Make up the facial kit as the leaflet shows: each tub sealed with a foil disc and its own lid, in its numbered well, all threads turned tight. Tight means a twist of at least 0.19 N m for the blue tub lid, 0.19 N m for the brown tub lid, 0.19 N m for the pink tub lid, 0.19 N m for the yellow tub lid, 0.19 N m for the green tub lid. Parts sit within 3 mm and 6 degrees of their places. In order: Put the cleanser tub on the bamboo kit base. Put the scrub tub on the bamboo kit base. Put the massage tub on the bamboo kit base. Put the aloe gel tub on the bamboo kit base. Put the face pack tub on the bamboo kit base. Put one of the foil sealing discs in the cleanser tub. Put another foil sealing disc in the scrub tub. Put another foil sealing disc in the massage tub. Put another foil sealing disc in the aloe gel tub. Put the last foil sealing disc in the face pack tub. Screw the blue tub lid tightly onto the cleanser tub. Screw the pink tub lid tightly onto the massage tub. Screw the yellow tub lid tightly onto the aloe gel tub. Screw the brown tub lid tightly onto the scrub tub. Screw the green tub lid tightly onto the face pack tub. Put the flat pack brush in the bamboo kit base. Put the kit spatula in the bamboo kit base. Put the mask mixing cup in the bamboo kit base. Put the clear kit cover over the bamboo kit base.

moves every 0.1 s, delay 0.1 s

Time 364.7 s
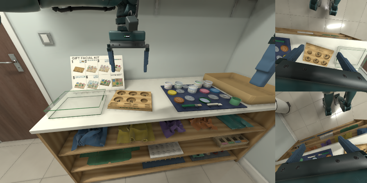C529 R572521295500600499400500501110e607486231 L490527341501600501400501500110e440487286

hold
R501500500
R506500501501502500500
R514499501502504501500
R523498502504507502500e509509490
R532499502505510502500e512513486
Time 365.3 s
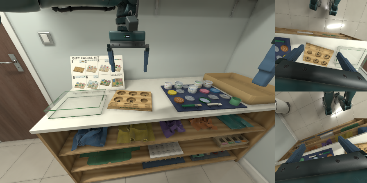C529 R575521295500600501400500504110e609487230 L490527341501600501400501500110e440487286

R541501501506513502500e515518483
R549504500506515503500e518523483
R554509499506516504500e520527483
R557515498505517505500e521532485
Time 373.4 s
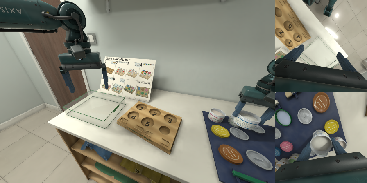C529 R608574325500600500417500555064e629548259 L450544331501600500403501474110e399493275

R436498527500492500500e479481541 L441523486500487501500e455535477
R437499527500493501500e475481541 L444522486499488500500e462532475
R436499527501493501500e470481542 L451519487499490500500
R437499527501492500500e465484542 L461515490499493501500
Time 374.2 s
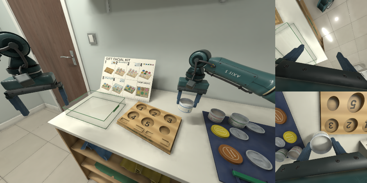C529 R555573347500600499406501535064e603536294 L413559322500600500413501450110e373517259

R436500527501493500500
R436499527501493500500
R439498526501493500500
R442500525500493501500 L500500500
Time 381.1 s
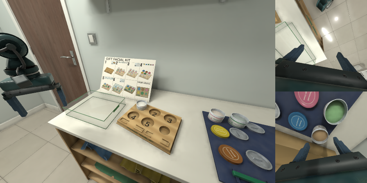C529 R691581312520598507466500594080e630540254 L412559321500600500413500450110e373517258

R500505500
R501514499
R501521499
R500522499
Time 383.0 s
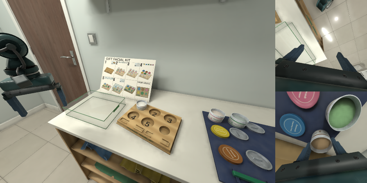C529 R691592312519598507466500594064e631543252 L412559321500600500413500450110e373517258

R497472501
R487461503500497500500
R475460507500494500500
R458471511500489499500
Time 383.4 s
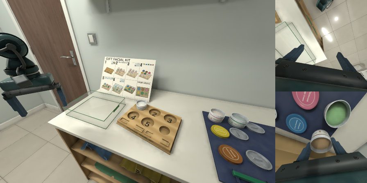C529 R689583313519598507465500594064e631541252 L412559321500600500413500450110e373517258

R443485516500485500500
R436496517499482500500
R433500518499481501500
R432501519500481501500
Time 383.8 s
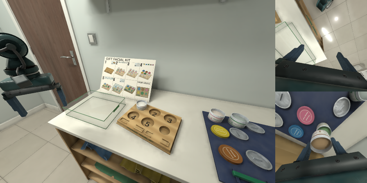C529 R668575319519598511447500585064e632542246 L412559321500600500413500450110e373517258

R432500519500480501500
R432500519500480501500
R431501519500480501500
R432501519500481500500e495497519
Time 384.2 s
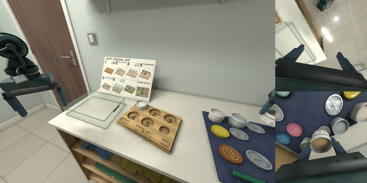C529 R640574327515598516426500567064e632542246 L412559321500600500413500450110e373517258

R431501520500480500500e494496524
R432500519500480501500e492495528
R432500519500480501500e490496531
R433500518500481500500
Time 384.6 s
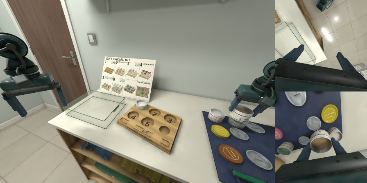C529 R611575334509598519410500543064e630540256 L412559321500600500413500450110e373517258

R433500518500481500500
R433500518500480500500
R433499518500480500500
R433500518500481500500
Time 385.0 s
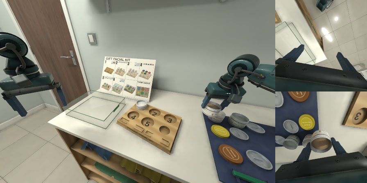C529 R583575342504598521401500517064e623539272 L412559321500600500413500450110e373517258

R433500518500481501500e468494540
R433500518500480501500e465494538
R433499518500481500500e460493537
R435500517500483500500e458497534
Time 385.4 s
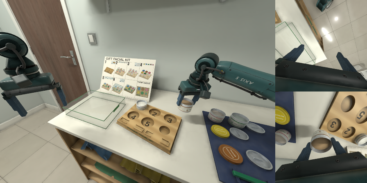C529 R555575350498598520401500488064e610537289 L412559321500600500413500450110e373517258

R439500516501486500500e457498530
R448504514501490500500e461500524
R459508511501495500500e467501518
R477512507500498501500
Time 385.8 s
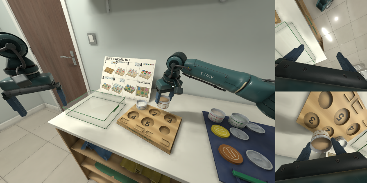C529 R530575356494598520405500468064e592536301 L412559321500600500413500450110e373517258

R490514503
R498510501
hold
hold
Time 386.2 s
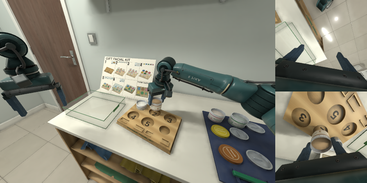C529 R523580358493598519406500466064e587538304 L412559321500600500413500450110e373517258

hold
R501508500
R500516500
R500519500
R500515500
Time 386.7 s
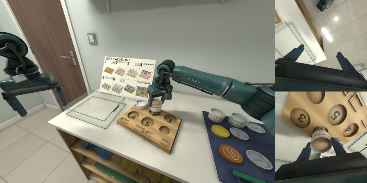C529 R524583358493598519406500466064e587539304 L412559321500600500413500450110e373517258

R500511500
R500509500
R500508500
R500509500
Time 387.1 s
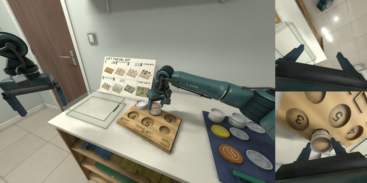C529 R523589358493598519406500466064e588542304 L412559321500600500413500450110e373517258

R500509500
R500509500
R500506500
hold
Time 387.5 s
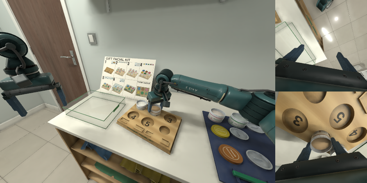C529 R523593358493598519406500466064e588544304 L412559321500600500413500450110e373517258

hold
R500501500500500499512
hold
R500501500
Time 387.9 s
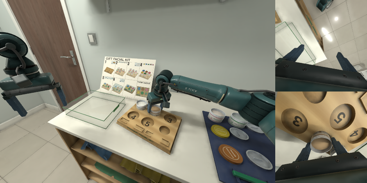C529 R523593358493598519406500466072e588544304 L412559321500600500413500450110e373517258

hold
R500493500
R500482500
R506473499500501500504
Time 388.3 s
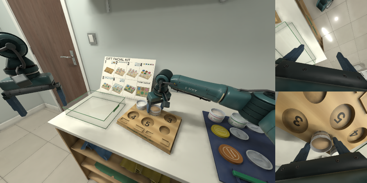C529 R523591358493598519406500466076e588544304 L412559321500600500413500450110e373517258

R518470497499503500500
R535475496498508500500
R551484494496513499500
R562491493495516499500
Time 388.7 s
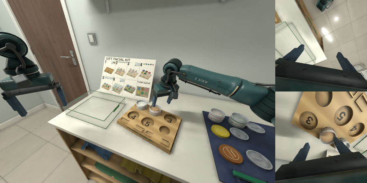C529 R533581357495598518403500474080e592539302 L412559321500600500413500450110e373517258

R566494493495517499500
R566496492495517500500
R565496492494517500500
R565496492494517500500
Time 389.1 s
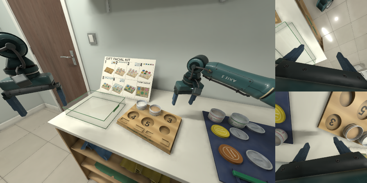C529 R561578354499599512400499498080e606538292 L412559321500600500413500450110e373517258

R566496492495517500500
R565497492495517500500
R562497493495517501500e515496481
R554499494496514501500
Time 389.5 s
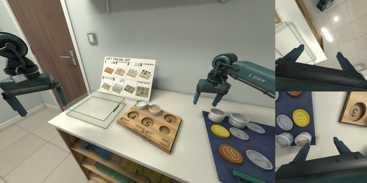C529 R588577350501600504403500523080e615538282 L412559321500600500413500450110e373517258

R545502495497509500500
R532508496498505500500
R517513498499503500500
R506511500
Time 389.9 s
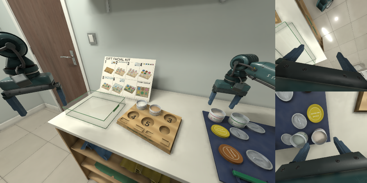C529 R604578348499600500406500534080e619538277 L412558321500600500413500450110e373517258

hold
R500501500
hold
hold
R500510500
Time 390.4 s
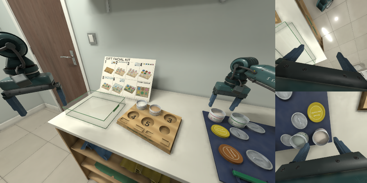C529 R605580348500600500406500535080e620539276 L412558321500600500413500450110e373517258

R501519500
R501523499
R500520500
R500517500
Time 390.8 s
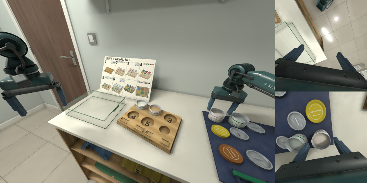C529 R606588348500600500406500535080e621541276 L412558321500600500413500450110e373517258

R500513500
R500507500
hold
hold
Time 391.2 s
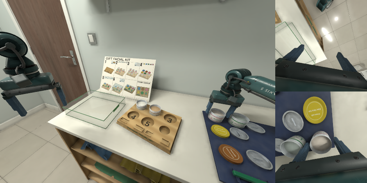C529 R606592348500600500406500535080e621543275 L412558321500600500413500450110e373517258

R500500500500500500477
hold
hold
hold
hold
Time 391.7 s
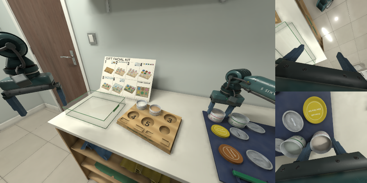C529 R606592348500600500406500535064e621543275 L412558321500600500413500450110e373517258

hold
R500500500500500500493
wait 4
R500487500
R498473499500498500500
R488461499500495500500
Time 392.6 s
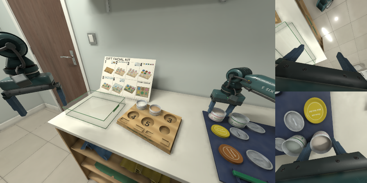C529 R605589348500600500406500535064e621543275 L412558321500600500413500450110e373517258

R475459498500491500500
R460470498500488499500
R449484497500487499500
R443495497500487500500
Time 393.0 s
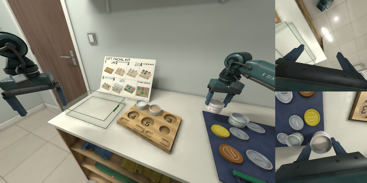C529 R593575347501600500402501522064e619538278 L412558322500600500413500450110e373517258

R442499497500487501500e485495518
R442500497499486500500
R442499497500486500500
R442500497500486500500
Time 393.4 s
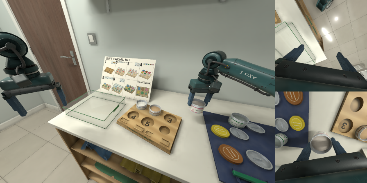C529 R569574346501600500400501502064e612536286 L412558321500600500413500450110e373517258

R444501497500487501500
R450505498500490500500
R459509498500493500500
R475513499500496500500
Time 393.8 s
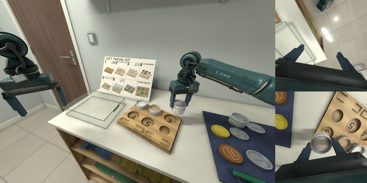C529 R547576345501600500401501486064e602536295 L412559321500600500413500450110e373517258

R490514500
R498509500
R500503500
hold
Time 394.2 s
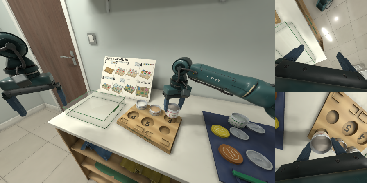C529 R542580345501600500401501483064e598538298 L412559321500600500413500450110e373517258

hold
R500508500
R500517500
R501519500
R500515501
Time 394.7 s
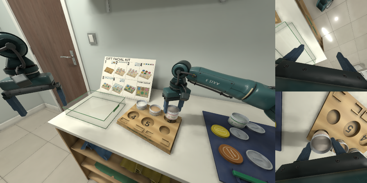C529 R542585345501600500401501483064e599539297 L412559321500600500413500450110e373517258

R500510500
R500509500
R500508500
R500509500
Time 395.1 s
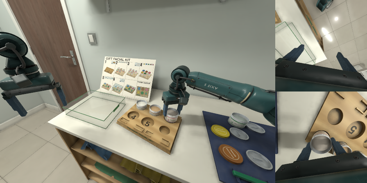C529 R543589345501600500401501483064e599542297 L412559321500600500413500450110e373517258

R500509500
R500509500
R500506500
hold
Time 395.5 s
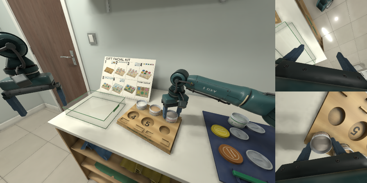C529 R543593345501600500401501483064e599544297 L412559321500600500413500450110e373517258

hold
R500502500500500500512
hold
hold
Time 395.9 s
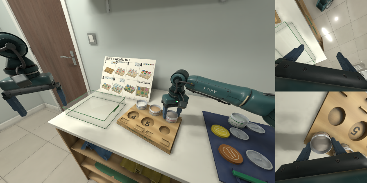C529 R543593345500600500401500483070e600544297 L412559321500600500413500450110e373517258

hold
R500492500
R500480500
R506472499500501500504
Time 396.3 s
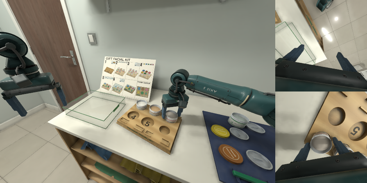C529 R543591345500600500401500483076e600544297 L412559321500600500413500450110e373517258

R519471496500503500500e511484491
R537477493500508500500
R554486490500515500500
R563494488500520501500
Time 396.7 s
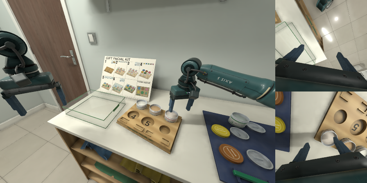C529 R553580343500600500400500491080e604538293 L412558321500600500413500450110e373517258

R567497488499522500500
R567497488499523500500
R566497488500523500500
R567498487500523500500e523500463
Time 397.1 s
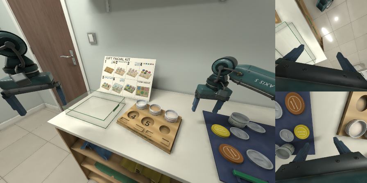C529 R581578338500600500403500523080e619539278 L412558321500600500413500450110e373517258

R567498487500524500500
R566497488500523500500
R566498488499523500500
R567497488500523500500
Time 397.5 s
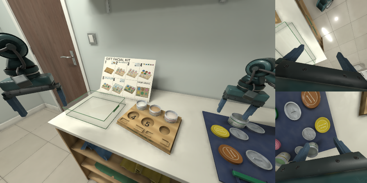C529 R609578333499600500416499554080e627540264 L412559321500600500413500450110e373517258

R567497488500523499500
R567497488500523499500
R566497488500523500500
R565497489500523500500
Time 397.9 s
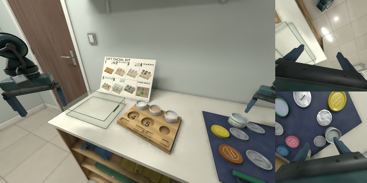C529 R637577328500600500439500579080e630541256 L412559321500600500413500450110e373517258

R564497489500522500500
R557500490500517499500
R548504492500511499500
R534508496500505499500
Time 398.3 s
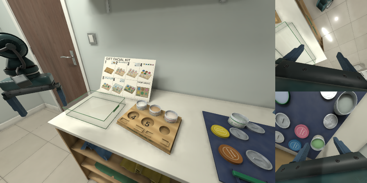C529 R662576323499600500463500593080e629540258 L412559321500600500413500450110e373517258

R519512499500502499500
R507511501
R501506501
hold
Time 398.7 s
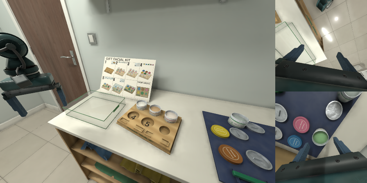C529 R669581322500600500467500594080e628540261 L412559321500600500413500450110e373517258

hold
hold
R500509499
R500519498
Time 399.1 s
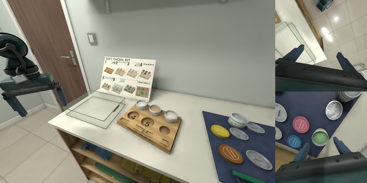C529 R669581322500600500466500594080e628540261 L412559321500600500413500450110e373517258

R501523498
R501521499
R500517500
R500513500
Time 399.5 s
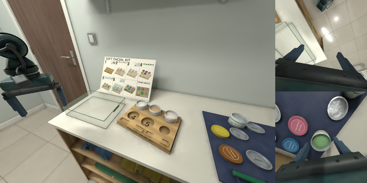C529 R670590321500600500466500594080e629543259 L412559321500600500413500450110e373517258

hold
R500502500
hold
R500500500500500500477
hold
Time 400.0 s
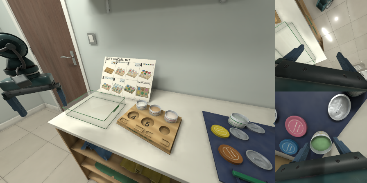C529 R669592321500600500466500594080e629544258 L412559321500600500413500450110e373517258

hold
hold
hold
hold
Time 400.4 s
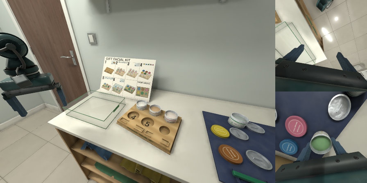C529 R669592321500600500466500594064e629544258 L412559321500600500413500450110e373517258

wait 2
R500487500
R497474500e499490501
R488463501500498500500e500487499
R476460503500495500500
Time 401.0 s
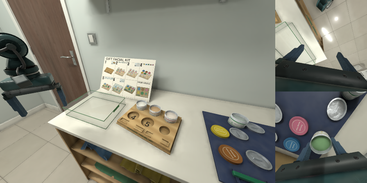C529 R668586321500600500466500594064e629543258 L412559321500600500413500450110e373517258

R460470506500490500500
R446484509500486500500
R437495510500484500500
R434498511499483500500
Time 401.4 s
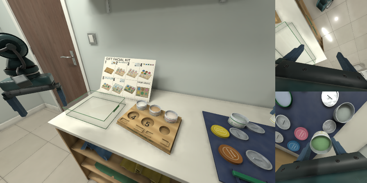C529 R650575324501600500452500588064e630540255 L412559321500600500413500450110e373517258

R434500511499482501500
R433500512500481501500
R434501511500482501500
R433501512500482501500e493497519
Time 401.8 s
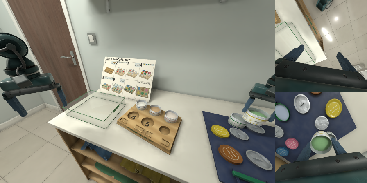C529 R623575329501600500431500572064e630541256 L412559321500600500413500450110e373517258

R433500512500482500500e490495525
R434499512500482500500e488495527
R433500511500481500500e484495532
R434500511500482501500
